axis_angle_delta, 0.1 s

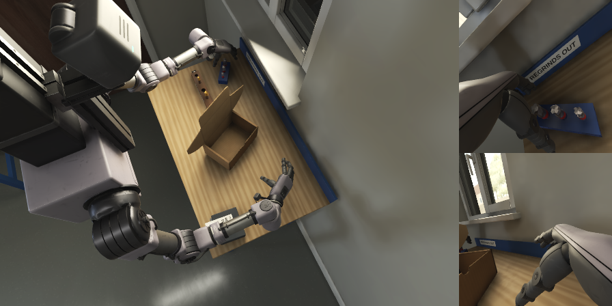R 532 -129 919, 12 79 -60, 93 13 35, 96, tips 15 -12 123, 26 105 124, 5 106 125, -16 106 122, -40 102 103. L 585 508 870, 3 3 -100, -100 0 -3, 96, tips 15 12 123, 26 -106 124, 5 -106 125, -16 -106 121, -39 -100 104. Base. Camera 257 -384 2026, 12 34 -93, 91 -41 -3

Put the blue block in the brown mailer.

right thumb: 0.0 0.0 0.0; index: 0.0 0.0 0.0; ring: 0.0 0.0 0.0
left position: -0.1 -0.2 -0.2; rotation: 0.00 0.00 -1.00 2.0; gripper: 8.4; thumb: 0.0 -1.1 0.1; index: -0.1 1.1 0.1; middle: 0.0 0.8 0.0; ring: 0.1 0.8 0.0; little: 0.1 0.5 0.3
